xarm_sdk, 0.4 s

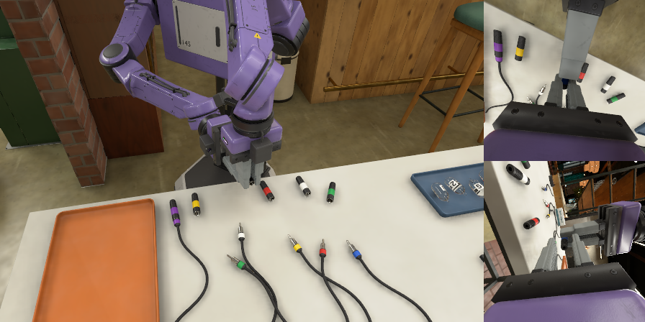R 485 370 62, 51 86 -1, 1 0 100, 32. L 505 399 67, 0 0 -100, -85 52 0, 13. Camera 898 625 524, -63 -39 -67, -54 84 1
right.set_servo_cartesian([485.2, 370.5, 61.5, 90.4, -0.1, 149.2])
right.set_gripper_position(285)
left.set_servo_cartesian([504.8, 399.3, 66.5, -179.8, -0.2, -121.5])
left.set_gripper_position(119)

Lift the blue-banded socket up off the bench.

right.set_servo_cartesian([485.8, 370.5, 61.4, 90.4, -0.2, 149.2])
left.set_servo_cartesian([502.0, 397.3, 67.0, -180.0, -0.2, -121.5])
left.set_gripper_position(2)
